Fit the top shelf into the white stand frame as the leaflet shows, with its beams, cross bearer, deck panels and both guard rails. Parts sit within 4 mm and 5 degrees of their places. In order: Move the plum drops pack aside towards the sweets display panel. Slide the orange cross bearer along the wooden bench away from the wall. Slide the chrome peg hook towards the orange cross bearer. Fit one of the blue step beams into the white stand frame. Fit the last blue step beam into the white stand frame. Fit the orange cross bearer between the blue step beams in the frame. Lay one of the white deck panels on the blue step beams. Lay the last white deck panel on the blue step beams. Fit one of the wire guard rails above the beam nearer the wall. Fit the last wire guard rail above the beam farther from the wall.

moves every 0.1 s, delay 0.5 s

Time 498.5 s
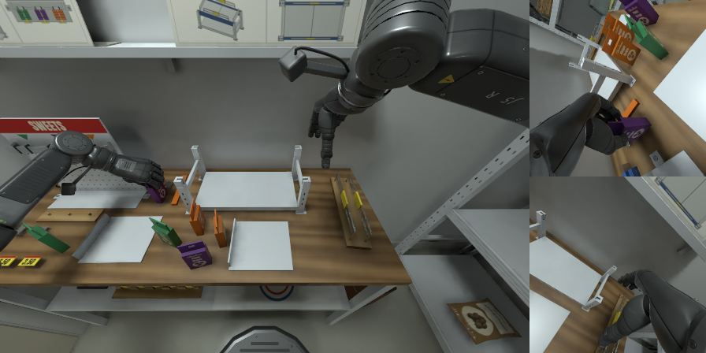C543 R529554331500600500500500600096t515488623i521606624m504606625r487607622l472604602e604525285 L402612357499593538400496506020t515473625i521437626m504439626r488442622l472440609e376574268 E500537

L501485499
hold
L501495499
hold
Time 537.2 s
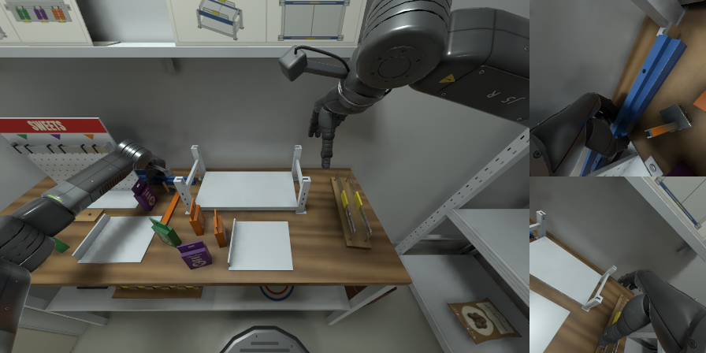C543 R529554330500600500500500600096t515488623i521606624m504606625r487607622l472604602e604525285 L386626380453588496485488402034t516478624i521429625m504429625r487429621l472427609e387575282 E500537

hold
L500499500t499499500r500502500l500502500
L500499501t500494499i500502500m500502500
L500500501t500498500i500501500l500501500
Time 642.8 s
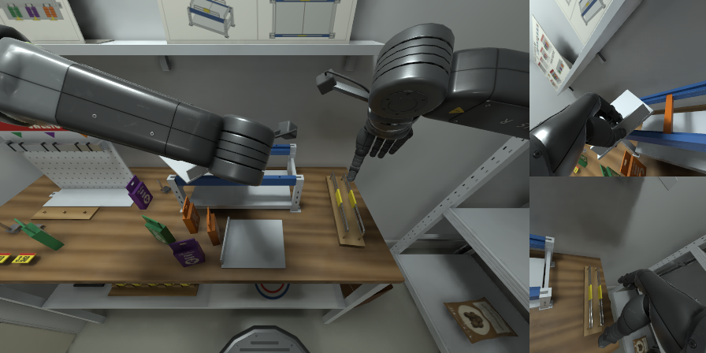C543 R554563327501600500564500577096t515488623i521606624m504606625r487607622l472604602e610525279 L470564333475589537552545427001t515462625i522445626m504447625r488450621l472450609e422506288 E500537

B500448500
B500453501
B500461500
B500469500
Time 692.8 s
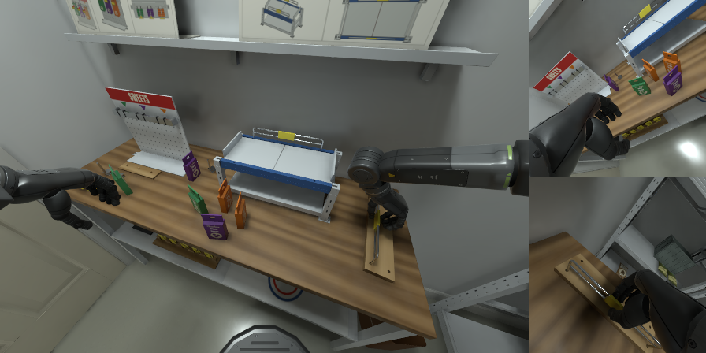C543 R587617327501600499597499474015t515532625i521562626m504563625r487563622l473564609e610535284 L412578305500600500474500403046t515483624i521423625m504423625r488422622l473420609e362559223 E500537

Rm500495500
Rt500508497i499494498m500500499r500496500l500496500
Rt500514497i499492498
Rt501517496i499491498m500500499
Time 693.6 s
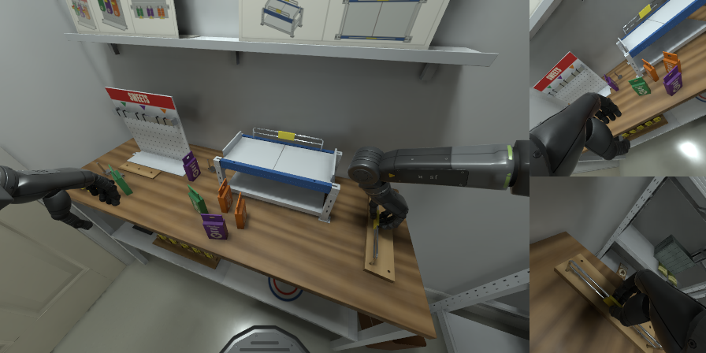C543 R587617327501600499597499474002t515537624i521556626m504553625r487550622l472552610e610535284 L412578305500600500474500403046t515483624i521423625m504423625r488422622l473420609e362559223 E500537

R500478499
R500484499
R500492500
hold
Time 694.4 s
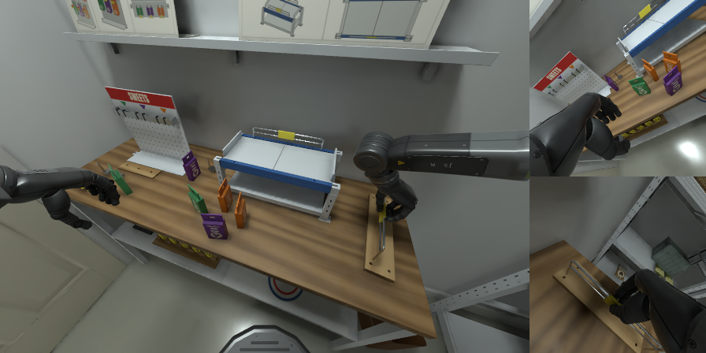C543 R587607327501600499597499474001t515538625i521556627m504554625r487549622l472550610e611530282 L412578305500600500474500403046t515483624i521423625m504423625r488422622l473420609e362559223 E500537

R500499500
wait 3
R496491501501497500500
R490480502501493500500
R482464504500488500500t500513496
R476453504500485500500
R472445505500482500500
R472444506500481500500e487472495
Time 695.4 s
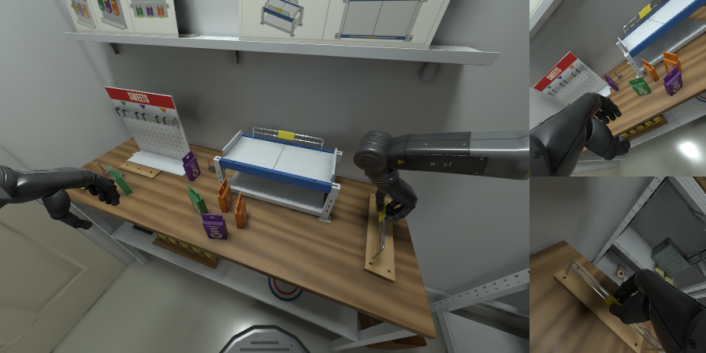C543 R587607328501600499597499474001t515538625i521556627m504554625r487549622l472550610e611530282 L412578305500600500474500403046t515483624i521423625m504423625r488422622l473420609e362559223 E500537

R472444506500481500500e485470494
R471445507500481500500e480464491
R468451508500480500500m500499500e478468493
R463458510501478500500e478476497
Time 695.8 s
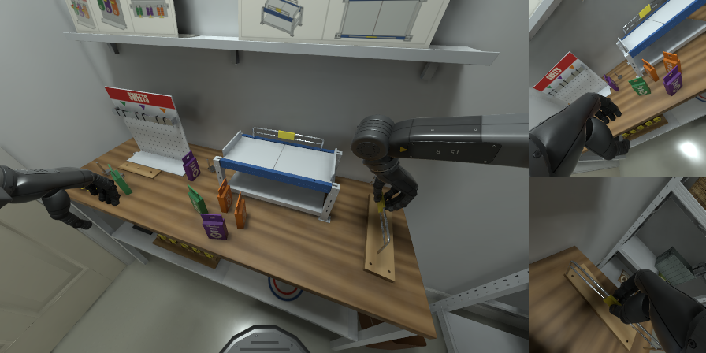C543 R581594329501600500599499488001t515538625i521556627m504554625r487549622l472550610e609524281 L412578305500600500474500403046t515483624i521423625m504423625r488422622l473420609e362559223 E500537

R457470512501475500500e479485503
R453480515500473500500e477490508
R448490517500470500500e476495512
R444497519501469501500e476499515
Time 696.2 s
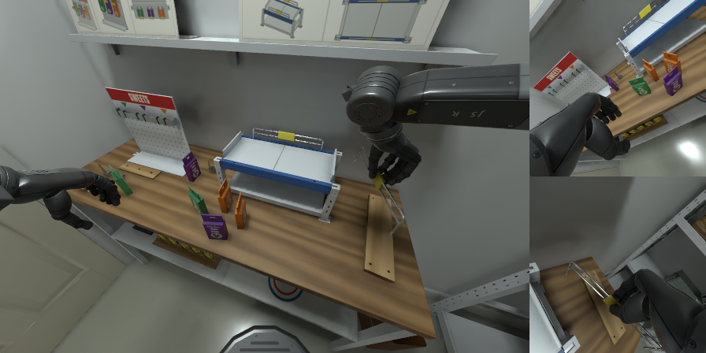C543 R569573332501600500599499515001t515538625i521556627m504553625r487549622l472550610e603512278 L412579305500600500474500403046t515483624i521423625m504423625r488422622l473420609e362559223 E500537

R443504519501468501500e477503516
R444509519501468501500e479509519
R445516517501468501500e482517522
R446519517501468501500
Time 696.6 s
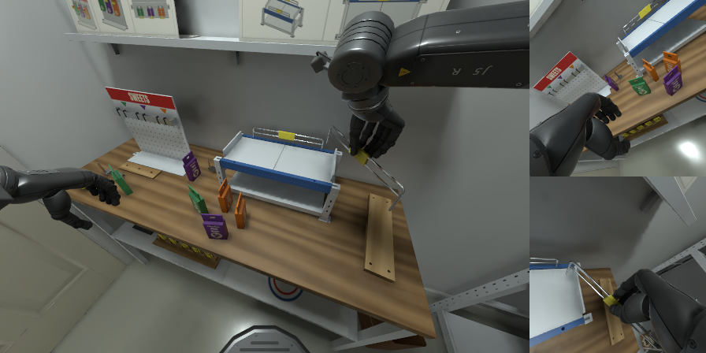C543 R552559337501600501588498547001t515538625i521556627m504554625r487549622l472550610e593505279 L412578305500600500474500403046t515483624i521423625m504423625r488422622l473420609e362559223 E500537

R450523515501470501500
R455525514501473501500t499514495
R470522509501481501500
R485516504501490501500
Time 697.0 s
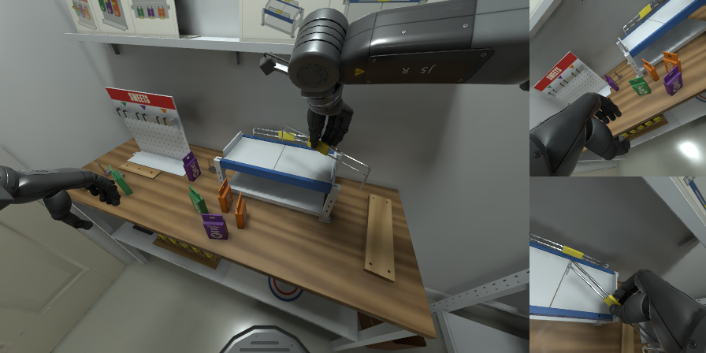C543 R529560345501600502560498580001t515538625i521556627m504554625r487549622l472550610e584506286 L412579305500600500474500403046t515483624i521423625m504423625r488422622l473420609e363559223 E500537

R497508501
hold
R502500499500500501500
hold
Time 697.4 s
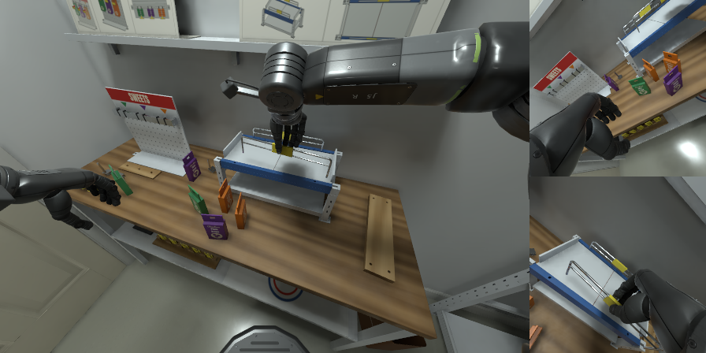C543 R508569351500600502521498598001t515538625i521556627m504554625r487549622l472550610e576513294 L412579305500600500474500403046t515483624i521423625m504423625r488422622l473420609e363559223 E500537

hold
hold
hold
R502498499
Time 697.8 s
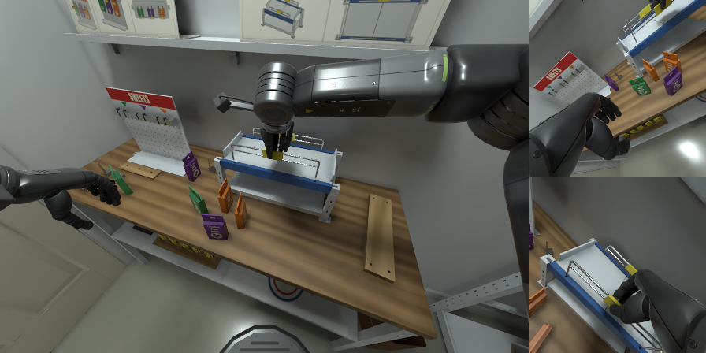C543 R504574352499600503513497599001t515538625i521556627m504554625r487549622l472550610e575516296 L412579305500600500474500403046t515483624i521423625m504423625r488422622l473420609e362559223 E500537

hold
hold
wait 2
R502500500
R502502500500501500500
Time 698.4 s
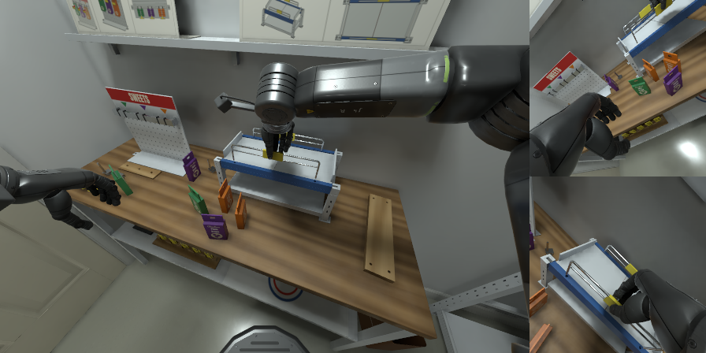C543 R504574352498600503512498599001t515538625i521556627m504554625r487549622l472550610e575516296 L412579305500600500474500403046t515483624i521423625m504423625r488422622l473420609e363559223 E500537

R502504500499501501500
R501505499
R501506499
R501506499
R501505499
R501503499t499513496m501500500
hold
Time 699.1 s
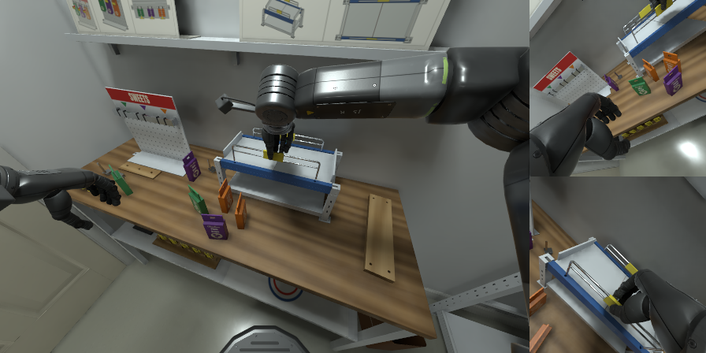C543 R504575352498600503513498599001t515538625i521556627m504554625r487549622l472550610e575517296 L412579305500600500474500403046t515483624i521423625m504423625r488422622l473420609e362559223 E500537

hold
hold
R500501498502500499500
R500503498503500499500
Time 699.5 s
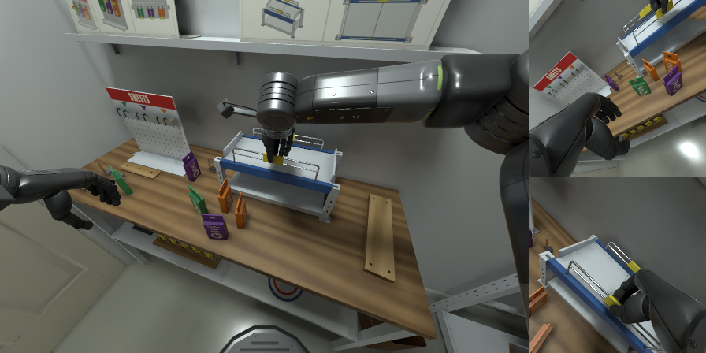C543 R504578352498600502513499599001t515538625i521556627m504554625r487549622l472550610e576518297 L412579305500600500474500403046t515483624i521423625m504423625r488422622l473420609e362559223 E500537

R500506497505500498500
R501506498505500498500
R501505498502500499500
R501502500498501501500
R502501502496500502500
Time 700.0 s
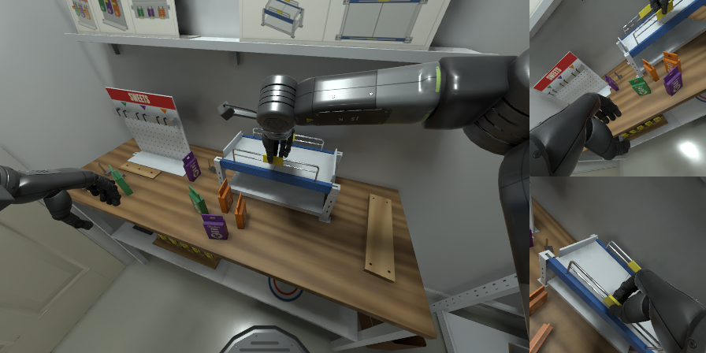C543 R504578352498600503513498599002t515538625i521556627m505554625r487549622l472550610e575518297 L412579305500600500474500403046t515483624i521423625m504423625r488422622l473420609e362559223 E500537

R502500503495500502500
R502500502496500502500
hold
hold
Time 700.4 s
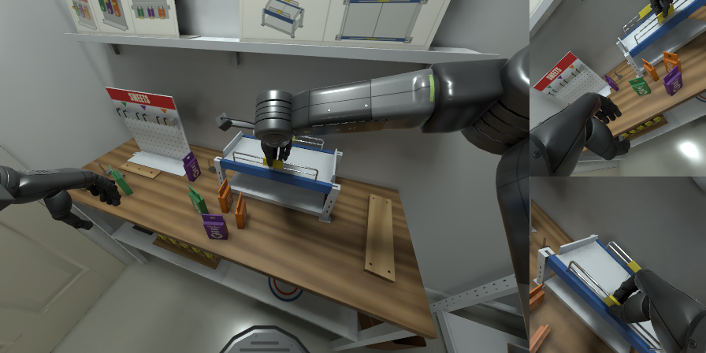C543 R504581352500600508513492599002t515538625i521556627m505554625r487549622l472550610e575518298 L412579305500600500474500403046t515483624i521423625m504423625r488422622l473420609e363559223 E500537

hold
Rt500507498i500495498r500498499
Rt501500500i500499500r500499500
Rt500499500i500501500m500501500r500501500l500501500
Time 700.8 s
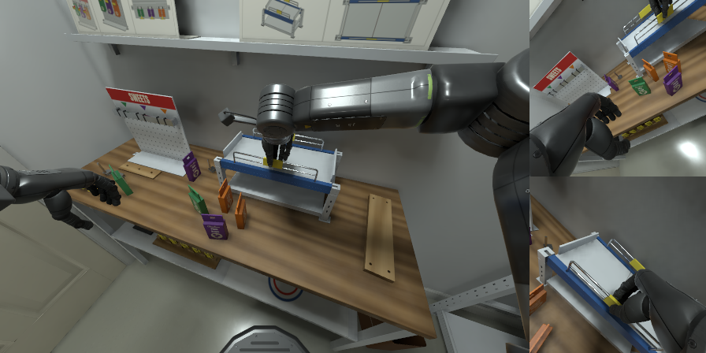C543 R504581353498600502514498599001t515538625i521556627m505554625r487549622l472550610e575520298 L412579305500600500474500403046t515483624i521423625m504423625r488422622l473420609e362559223 E500537

Rt500499500i500502500m500502500r500502500l500502500
Rt499498500i500502500m500503500r500503500l500503500
Rt500498500i500503500m500504500r500503500l500504500
Rt500493499i500507499m500508500r500513501l500511500
Rt500491499i500510499m500510500r501511500l500514500
Rt500493499i500507499m500507500r501508499
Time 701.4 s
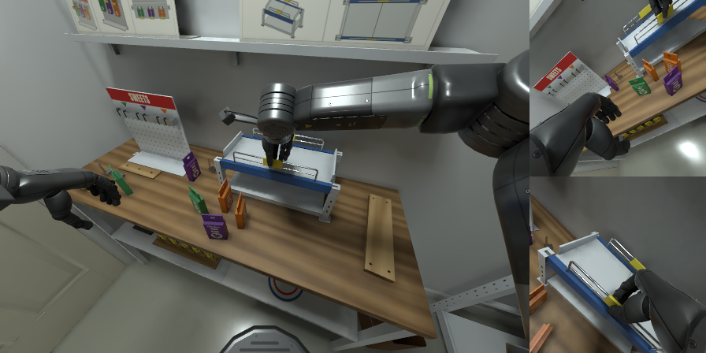C543 R504581353497600502514499599004t515536625i521556627m505554625r487550622l472551610e575520298 L412579305500600500474500403046t515483624i521423625m504423625r488422622l473420609e363559223 E500537

Rt500497500i500503500r501506499l500507500
hold
hold
R501495499
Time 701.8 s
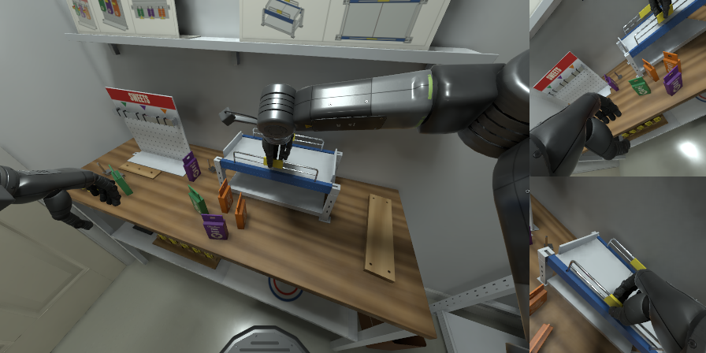C543 R504582353497600502514499599011t515533625i521560626m504559625r487555622l472556610e575520298 L412579305500600500474500403046t515483624i521423625m504423625r488422622l473420609e363559223 E500537

R501489498
R502479492t500496499i500504499m500505500r500504500l500505500
R504469482t500490499i500509499m500510500r500510500l500510500e505481488
R506463470t500490500i500510500m500510500r500510500l500510500e510475482
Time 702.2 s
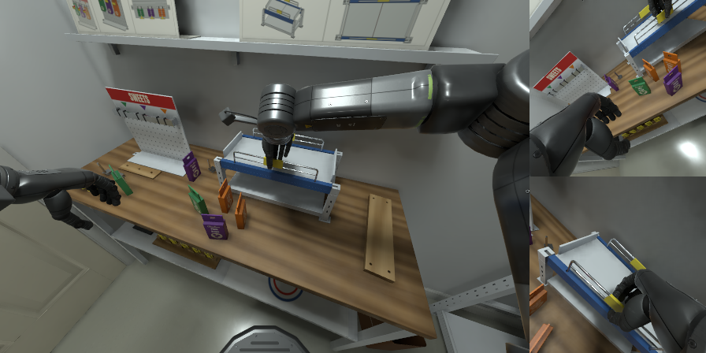C543 R504582353497600502514499599025t515527625i521567626m504566625r488565622l472568610e575520298 L412579305500600500474500403046t515483624i521423625m504423625r488422622l473420609e363559223 E500537

R508460458
R509461450
R510462448
R509468456
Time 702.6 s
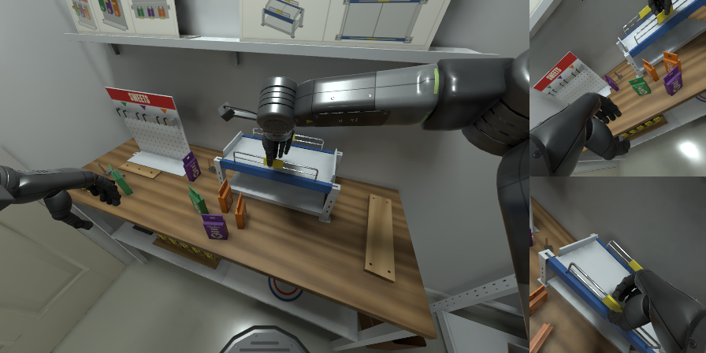C543 R504578352498600502514499599026t515526625i521568626m504567625r488568622l472570610e576518297 L412579305500600500474500403046t515483624i521423625m504423625r488422622l473420609e363559223 E500537

R506476468
R504485480
hold
hold
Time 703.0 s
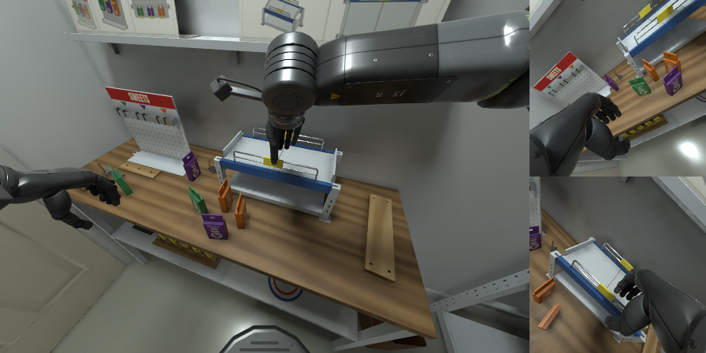C543 R507562337497600502514498599045t515517624i521577626m504577625r488578622l472580610e581508289 L412578305500600500474500403046t515483624i521423625m504423625r488422622l473420609e363559223 E500537

hold
hold
hold
hold
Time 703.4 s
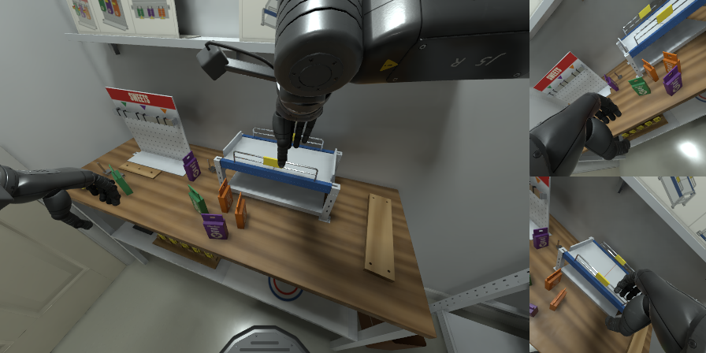C543 R509552323497600502514498599046t515516625i521577626m504577625r488578622l472580610e586502282 L412578305500600500474500403046t515483624i521423625m504423625r488422622l473420609e362559223 E500537

hold
hold
hold
hold
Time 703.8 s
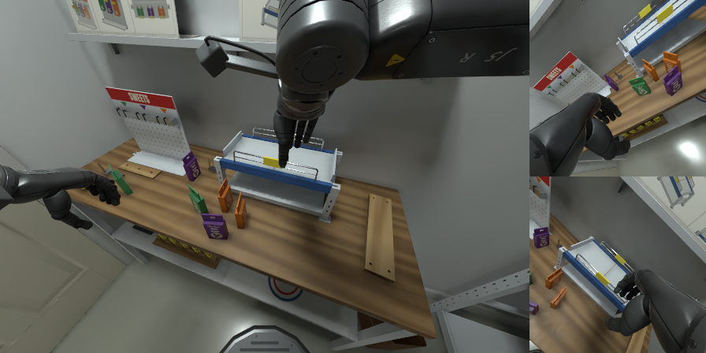C543 R509552322497600502514499599046t515516625i521577626m504577625r488578622l472580610e586502282 L412578305500600500474500403046t515483624i521423625m504423625r488422622l473420609e362559223 E500537

hold
hold
hold
hold
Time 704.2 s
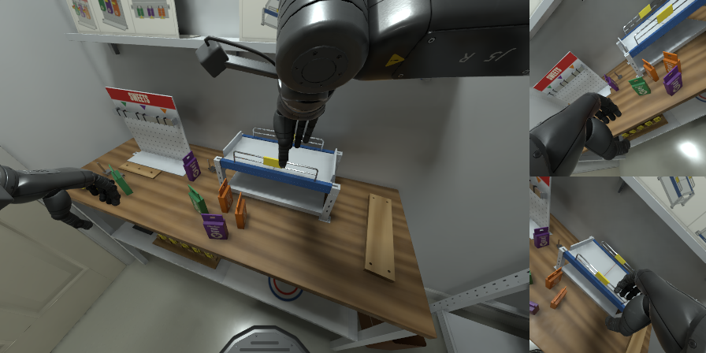C543 R509552322497600502514499599046t515516625i521577626m504577625r488578622l472580610e586502282 L412578305500600500474500403046t515483624i521423625m504423625r488422622l473420609e362559223 E500537

hold
hold
hold
hold
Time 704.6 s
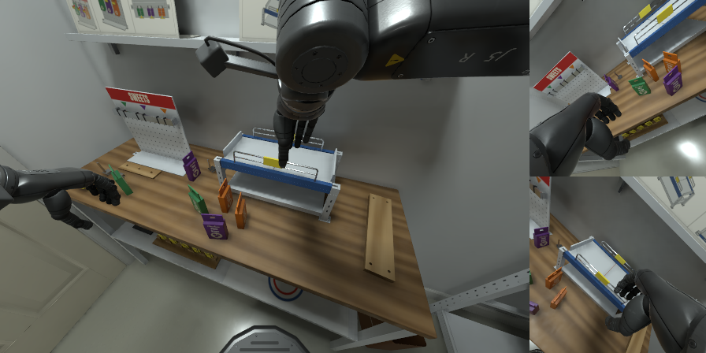C543 R509552322497600502514499599046t515516625i521577626m504577625r488578622l472580610e586502282 L412578305500600500474500403046t515483624i521423625m504423625r488422622l473420609e362559223 E500537

done
